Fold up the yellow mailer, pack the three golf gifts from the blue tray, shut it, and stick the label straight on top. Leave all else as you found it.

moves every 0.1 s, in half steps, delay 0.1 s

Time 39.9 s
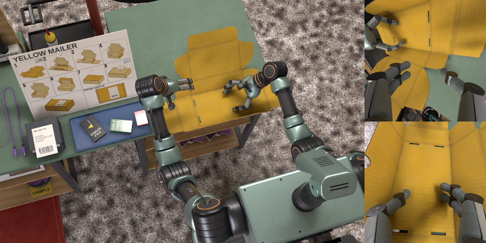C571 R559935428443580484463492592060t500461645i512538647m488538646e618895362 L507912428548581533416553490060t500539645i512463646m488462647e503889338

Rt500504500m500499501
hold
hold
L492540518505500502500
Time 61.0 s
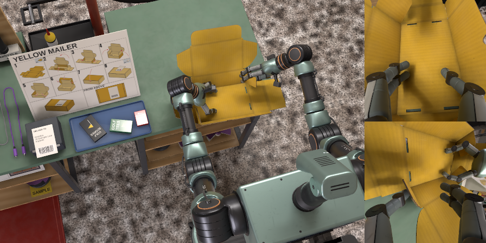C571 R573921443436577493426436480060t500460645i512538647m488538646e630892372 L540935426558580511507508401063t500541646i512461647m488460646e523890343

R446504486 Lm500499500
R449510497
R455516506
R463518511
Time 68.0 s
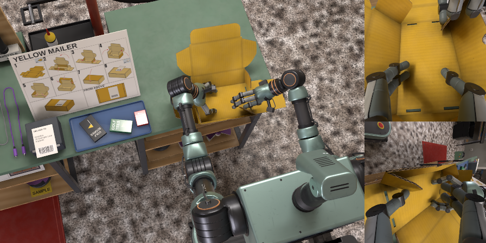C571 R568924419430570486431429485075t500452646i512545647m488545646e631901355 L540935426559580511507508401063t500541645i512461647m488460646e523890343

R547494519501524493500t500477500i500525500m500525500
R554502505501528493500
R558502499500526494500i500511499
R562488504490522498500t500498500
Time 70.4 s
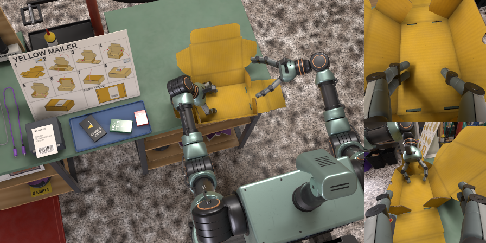C571 R580911441409541494494503600126t500424645i512574646m488574647e650895367 L540935426558580511507508401063t500541646i512461647m488460647e523890343

Rt500488494
Lt500496500
hold
Lm500502500
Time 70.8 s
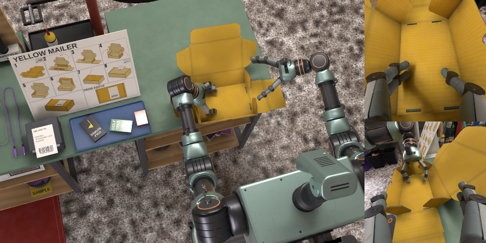C571 R580911441409541494494503600126t500413640i512574646m488574647e650895367 L540935426558580511507508401063t500541645i512461647m488460647e523890343

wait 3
Lt500495501
hold
hold
R477528501495490504500
R459554500490480508500
R463552494487482516500
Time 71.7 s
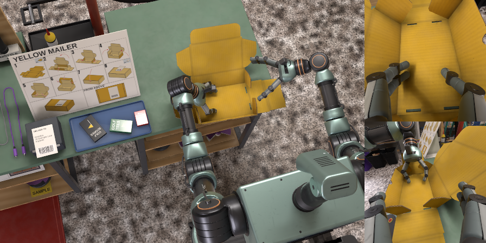C571 R577914441409539488489505599126t500412639i512574646m488574647e644893371 L540935426558581511507508401063t500540646i512461647m488460647e522890343

R488534488489490520500
R507516480496490517500
R512502478504488516500
R513500473506486515500 Lm500501500
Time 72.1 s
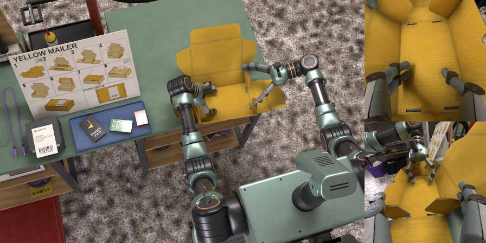C571 R575920437406526478479507597126t500412639i512574646m488574646e643892373 L540935426558580511507508401063t500541646i512461647m488461646e523890343

R513504473506486515500
R513508473507486512500
R513510473508484510500
R511514474510484509500
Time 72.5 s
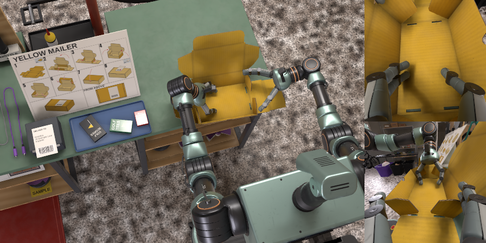C571 R578921431406518470469499595126t500412639i512574646m488576646e644892373 L540935426558580511507508401063t500541646i512461647m488460646e523890343

R510520476516484506500
R507526486524486505500
R505530496533490506500
R500532500535498507500
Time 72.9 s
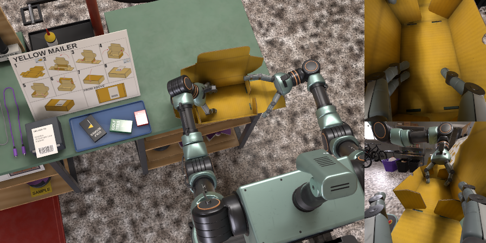C571 R580924427409518463460482590126t500412639i512574646m488577645e643891374 L540935426558580511507508401063t500541646i512461647m488460646e523890343

R496532500533506506500 Lt500496501
R488526498524518505500
R483520496510526504500 L500520496
R482512494499530503500 L501500487504498500500m500502501
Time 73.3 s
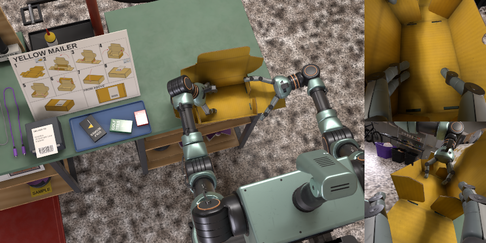C571 R579929427406520474468460586126t500412639i512574646m488578645e645896366 L540935426558580511507508401063t500540646i512461647m488460646e523890343

R482506494489530500500 L501476476506498498500t500497500
R489500494480520498500 L498452475506498493500
R497496493475508497500 L493438479505500491500t500503500m500499500
R502500495481502497500 L489438483504500488500t500504500
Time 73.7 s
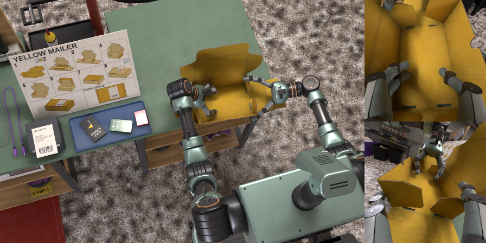C571 R575928427402518488482464592126t500412639i512574646m488580644e647900357 L540929422560579513509510401059t500537646i512461647m488462647e523893338

L484440487503500486500
R501508497 L476442488503500486500
L472444490503500486500
L467446488503500486500
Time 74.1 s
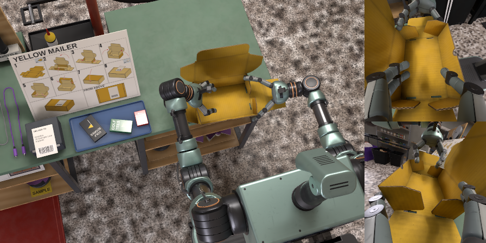C571 R576927427402518488482467593126t500412639i512574646m488580644e647900357 L536917420567572515510511401063t500540646i512461647m488461647e516893337

L469450489503502486500
L480468493
hold
L502498499
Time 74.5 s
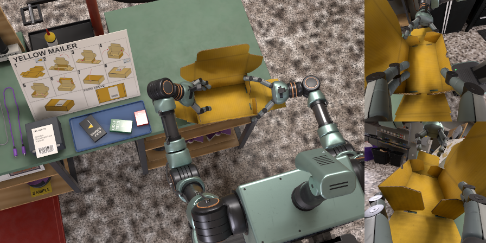C571 R575927427402518488482467593126t500412639i512574646m488580644e647900357 L531908418573567516510512401063t500541646i512461647m488460647e510893336

hold
hold
hold
L474500494517510504500t500492500i500508500m500508500
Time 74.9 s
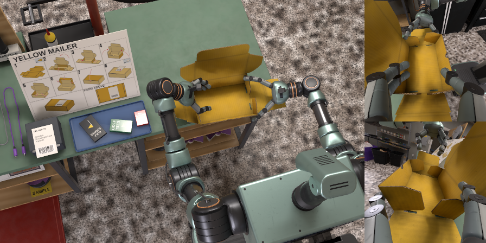C571 R576927427402518488482467593126t500412639i512574646m488580644e647900357 L531908418573567515510512401063t500541646i512461647m488460647e510893336

L447502487534522508500t500488500i500512500m500512500
L435500484541528511500t500488500i500512500m500512500
L438498482541528511500t500496499i500503500m500503499
L440496482542528513500t500489497i500508498m500509498
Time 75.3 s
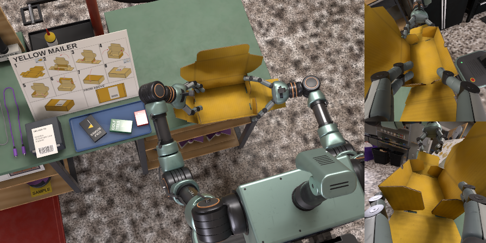C571 R575927427402518488482467593126t500412639i512574646m488580644e647900357 L521908416572567520494534406041t500529646i512471647m488471647e501893331

L442496481542528513500t500497499i500502499m500503499
L447492481540528513500t500491498i500507499m500507499
L447490481540528513500t500502501i500500501m500500501
L448492479540526513500
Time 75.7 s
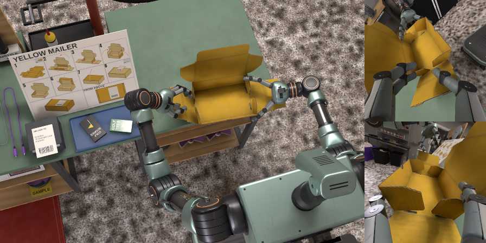C571 R575927427402518488482467593126t500412639i512574646m488580644e647900357 L509907412570567526472559424029t500522644i512476646m488477646e491892325

L446494479543526515500
L448494479543522515500m500499500
L448498479545518514500
L450512480544504507500
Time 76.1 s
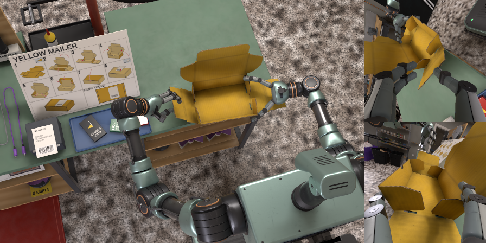C571 R575927427402518488482467593126t500412639i512574646m488580644e647900357 L497906408568565534454574451033t500526645i512475647m488475647e481890315

L454526484541488500500
L462540486530472489500
L472552490519462483500
L488576498512466486500
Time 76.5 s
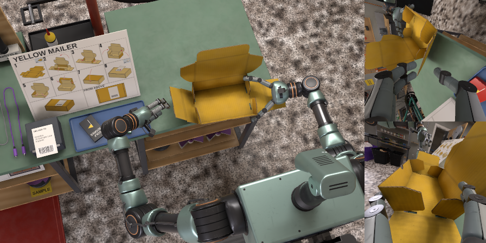C571 R575927427402518488482467593126t500412639i512574646m488580644e647900357 L488912406564552557460586467034t500526645i512475647m488475647e476890296

L504592505507476491500
L526568511
L540536513500496500500
L546512516
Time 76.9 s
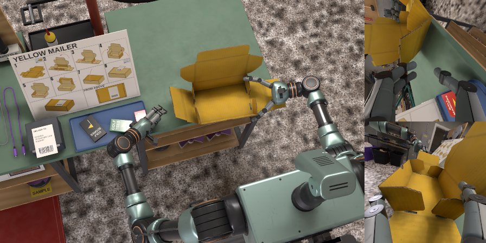C571 R575927427402518488482467593126t500412639i512574646m488580644e647900357 L490927407558545568471589466034t500526645i512475647m488475647e485895294

L543500510
L537490506500500500500
L531480507498502501500
L530470509492510508500
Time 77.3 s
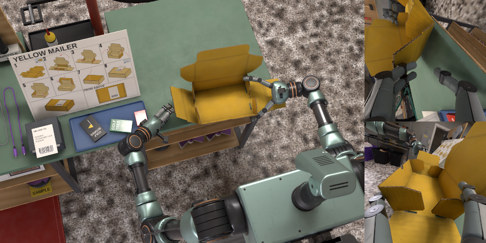C571 R575927427402518488482467593126t500412639i512574646m488580644e647900357 L498927409558546568470589465034t500526645i512475647m488475647e490898295

L532462510485518515500
L533462512480524519500
L536468513480526519500
L539474516482528520500
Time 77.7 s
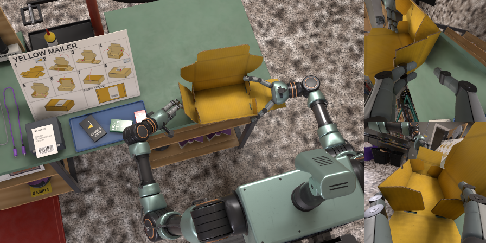C571 R575927427402518488482467593126t500412639i512574646m488580644e647900357 L505920411560559554456581461034t500526645i512475647m488475647e493898306

L541480515484528520500
L541484515488528518500
L538488514491524515500
L526494511495516509500
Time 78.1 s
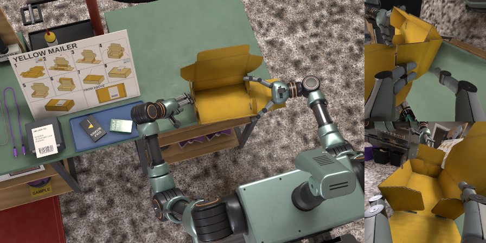C571 R575927427402518488482467593126t500412639i512574646m488580644e647900357 L513917414560571536439570464034t500526645i512475647m488475647e501897321

hold
hold
hold
hold
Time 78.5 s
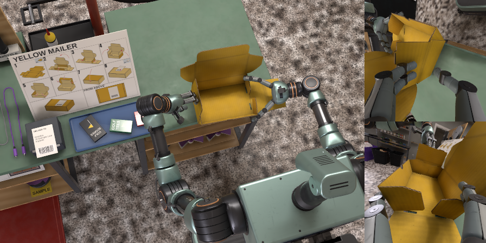C571 R575927427402518488482467593126t500412639i512574646m488580644e647900357 L515917415560573532435568466033t500526645i512475647m488475647e502897324

Li500499500
L501498497
hold
hold
Li500498500
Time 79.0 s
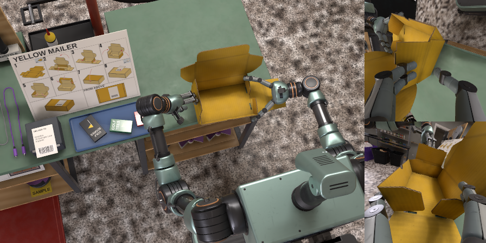C571 R575927427402518488482467593126t500412639i512574646m488580644e647900357 L515917415560573532435568466034t500526645i512475646m488475647e502897323

hold
Rt500504502m500501500
Rt500506503 Li500498501
Rt500501500m500494503
Rt500499500m500489505
Rt500500499m500488505
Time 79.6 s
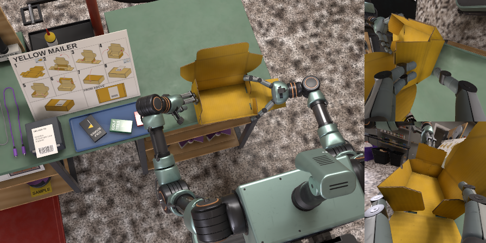C571 R575927427402518488482467593126t500416641i512574646m488583643e647900357 L515917415560573532435568466034t500526645i512474647m488475647e502897323

Rt500501500
Rt500501500 Li500499500
Rt500502501
hold
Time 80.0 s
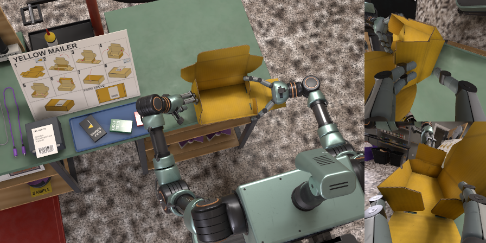C571 R575927427402518488482467593126t500416641i512574646m488579644e647900357 L515917415560573532435568466034t500526645i512475647m488475647e502897323

Li500499500
Rt500502501
Rt500500499
Rt500498498
Rt500507503m500491503
Rt500505502m500498501
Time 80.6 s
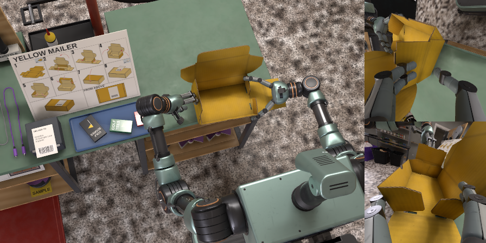C571 R575927427402518488482467593126t500417640i512574646m488578644e647900357 L515917415560573532435568466034t500526645i512475647m488475647e502897323

Rt500505502m500489503 Li500499500
Rt500503501m500486505
Rm500484506
Rm499490504
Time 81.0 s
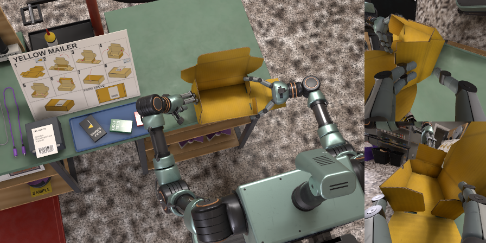C571 R575927427402518488482467593126t500422643i512574646m488574646e647900357 L515916415560573532435568466034t500526645i512475646m488475647e502897323

Rm499496502 Li500499501
Rt500502501m498500500
Rm498500500
hold
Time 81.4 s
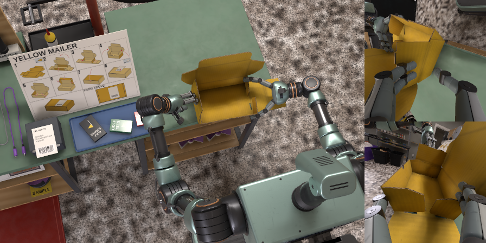C571 R576927426402518488482467593126t500423643i512574646m488573647e648900357 L515916415560573532435568466034t500526645i512475647m488475647e502897323

hold
hold
Rt500507502
Rt500505502
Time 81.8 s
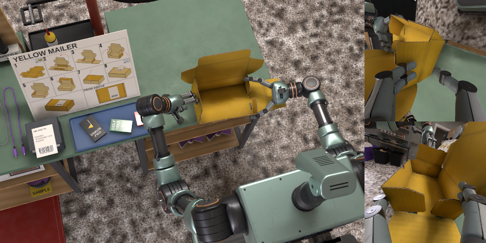C571 R576927426402518488482467593126t500424643i512574646m488575646e647900357 L515916415560573532435568466034t500526645i512475647m488475647e502897323

Rt500503501 Li500500499
hold
hold
Rm500497501
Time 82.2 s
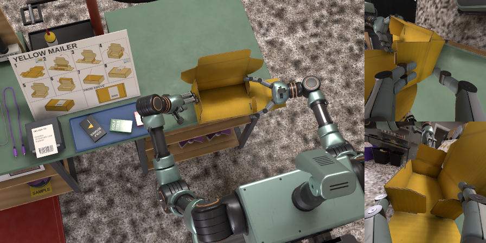C571 R576927426402518488482467593126t500426644i512574646m488575646e647900357 L515916415560573532435568466033t500526645i512475646m488475647e502897323

hold
Li500499501
hold
hold
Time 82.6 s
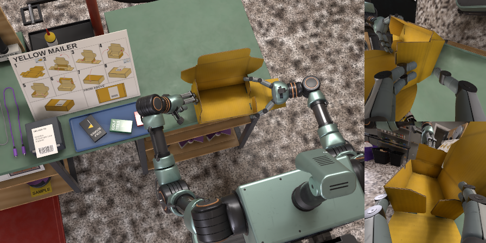C571 R576927426402518488482467593126t500426644i512574646m488576645e647900357 L515916415560573532435568466034t500526645i512475647m488475647e502897323

Rt500504501
Li500499500
hold
Rt500502500
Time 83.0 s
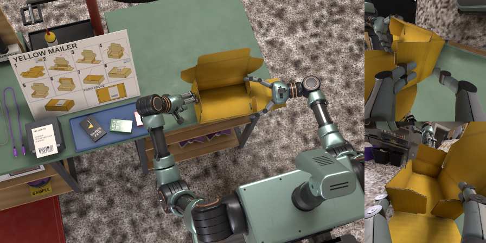C571 R576927426402518488482467593126t500428644i512574646m488576645e647900357 L515916415560573532435568466034t500526645i512475647m488475647e502897323

Rt500501500
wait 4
Rt500506501
hold
Rt500505501
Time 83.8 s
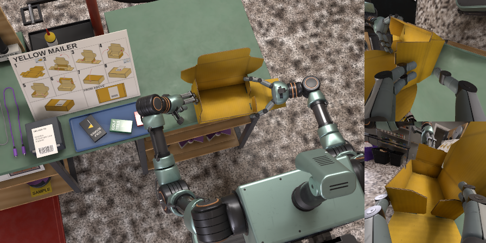C571 R575927426402518488482467593126t500430644i512574646m488577645e647900357 L515916415560573532435568466034t500526645i512475647m488475647e502897323

Rt500502501
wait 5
Rt500504501
hold
hold
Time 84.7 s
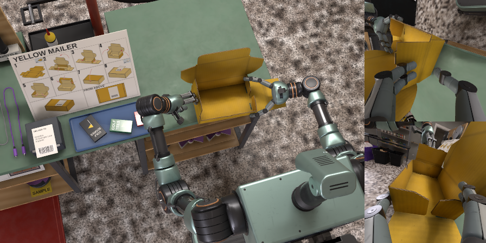C571 R575927426402518488482467593126t500431645i512574646m488577645e647900357 L515916415560573532435568466034t500526645i512475647m488475647e502897323

hold
Rt500503500
hold
hold
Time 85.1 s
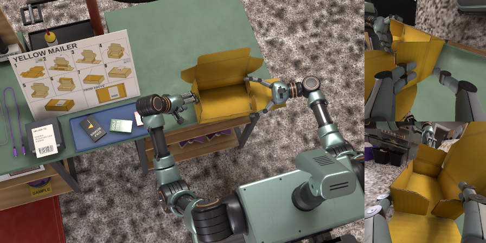C571 R575927426402518488482467593126t500432644i512574646m488577645e647900357 L515916415560573532435568466034t500526645i512475647m488475647e502897323

hold
hold
Rt500507501m500492503
Rm500488505
Rm500486505
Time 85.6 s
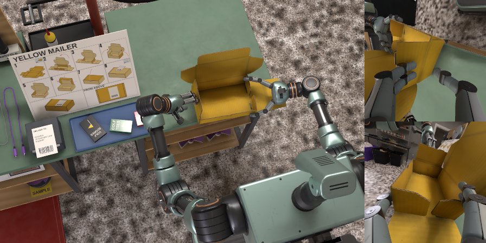C571 R575927426402518488482467593123t500434645i512574646m488576645e647900357 L515916415560573532435568466034t500526645i512475647m488475647e502897323

Rm500486505
Rm500486504
hold
hold
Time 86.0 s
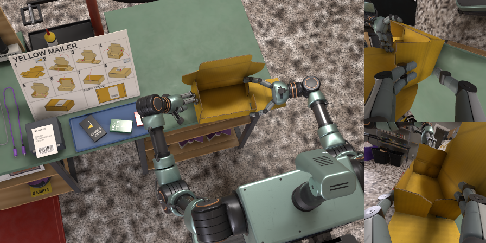C571 R575927426402518488482467593118t500436645i512574646m488568648e647900357 L515916415560573532435568466034t500526645i512475647m488475647e502897323

hold
hold
Rt500507501m500501501
Rm500499502
Rt500507501m500497502
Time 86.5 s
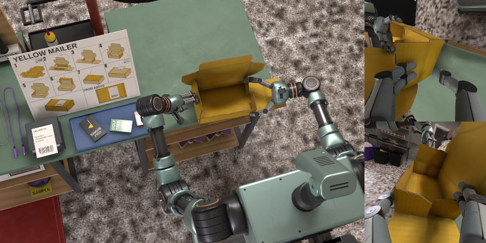C571 R576927426402518488482467593117t500438645i512574646m488570648e648900357 L515916415560573532435568466034t500526645i512475647m488475647e502897323

Rm500496503
Rm500494503
Rm500491503
hold
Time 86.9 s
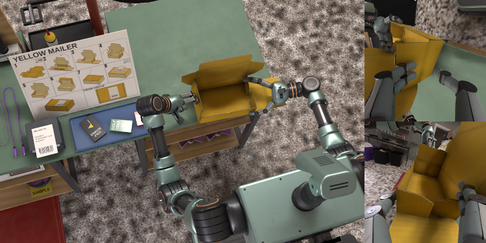C571 R576927426402518488482467593117t500440645i512574646m488574648e647900357 L515916415560573532435568466034t500526645i512475647m488475647e502897323

hold
hold
hold
Rt500501500m500505498
Rt500501500
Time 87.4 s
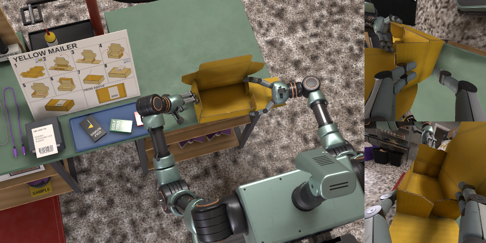C571 R576927427402518488482467593116t500440645i512574646m488572648e647900357 L515916415560573532435568466034t500526645i512475647m488475647e502897323

Rt500501500
Rt500501500m500499501
Rm500494503
Rm500494503
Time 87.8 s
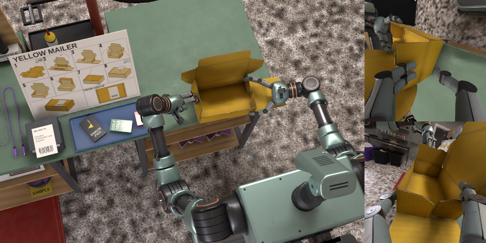C571 R575927426402518488482467593120t500439645i512574646m488580645e647900357 L515916415560573532435568466034t500526645i512475647m488475647e502897323

hold
hold
hold
L518498508496508506500
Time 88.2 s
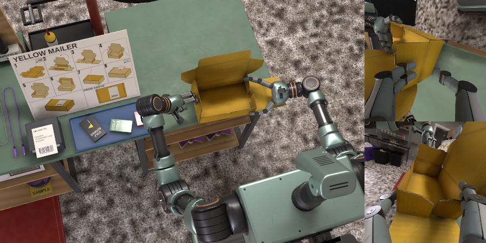C571 R575927426402518488482467593120t500439645i512574646m488579646e647900357 L515916415560573532435568466034t500526645i512475647m488475647e502897323

L531500513493518514500
L533500517494524516500
L526502515494526516500i500498501
L522506512495522513500
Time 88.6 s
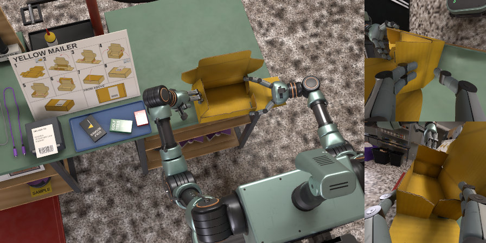C571 R575927427402518488482467593120t500439645i512574646m488579646e647900357 L520917417557580520424560474032t500526645i512478646m488475647e509894333

L519512509496516510500i500496502
L519520509499514507500i500495502
L519528509500512504500
L518526506499506507500i500496501
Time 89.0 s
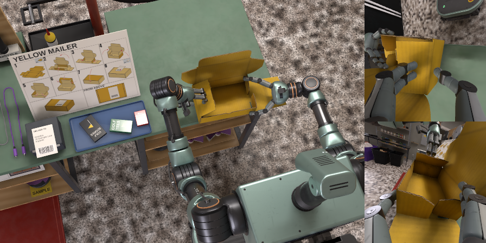C571 R575927427402518488482468593120t500439645i512574646m488579646e647900357 L524920419554583512419556482033t500526645i512476647m488475647e514892338

L514518503497502514500i500496501
L509510501
hold
Li500501499
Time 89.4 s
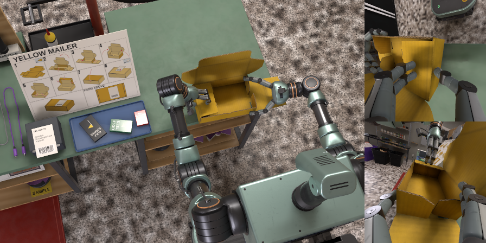C571 R576927427402518488482468593120t500439645i512574646m488579646e647900357 L526923420549586511416550482035t500526645i512472647m488475646e517892339

Li500502499
hold
hold
L502508499499500507500i500501500
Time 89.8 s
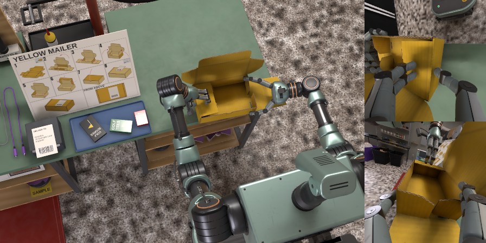C571 R576927427402518488482468593120t500439645i512574646m488579646e647900357 L525923420549586511416550482034t500526645i512474647m488475646e517892339

L502516499496498512500
L504522500495498515500
L504524500494500518500
L504526500495500519500m500500501
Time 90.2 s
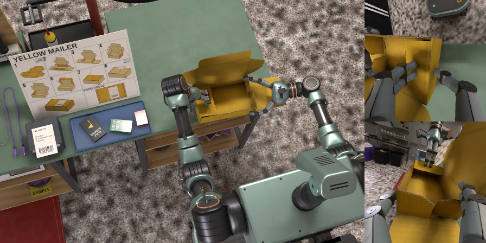C571 R576927427402518488482468593120t500439645i512574646m488579646e647900357 L526927420540591509411541481034t500526645i512475647m488475646e522892340

L504526500496500521500
L504526500497500519500
L502524499495500515500i500501500
L502518499496500510500
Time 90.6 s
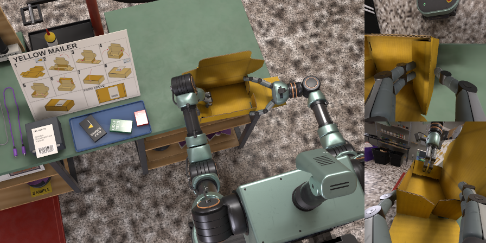C571 R576927427402518488482468593120t500439645i512574646m488579646e647900357 L526932420529596506407529480035t500526645i512474647m488474647e527892340

L500512500499500507500
Lm500502499
Li500502500
Lm500502499
